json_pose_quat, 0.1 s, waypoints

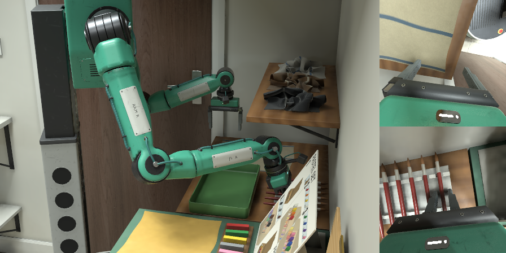R 620 -375 826, 39 -15 -91, -37 -93 0, 26. L 515 187 887, 1 0 -100, -94 35 -1, 110. Base. Camera 113 -1744 1629, 12 93 -35, 99 -13 -1
{"right": {"position": [0.620, -0.375, 0.826], "rotation": [0.040, 0.959, -0.182, 0.212], "gripper": 0.026}, "left": {"position": [0.515, 0.187, 0.887], "rotation": [0.003, -0.568, 0.823, -0.004], "gripper": 0.110}, "base": [0.000, 0.000, 0.000]}

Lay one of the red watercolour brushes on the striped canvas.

{"right": {"position": [0.621, -0.375, 0.822], "rotation": [0.040, 0.959, -0.183, 0.213]}, "left": {"position": [0.515, 0.187, 0.886], "rotation": [0.004, -0.571, 0.821, -0.004]}}
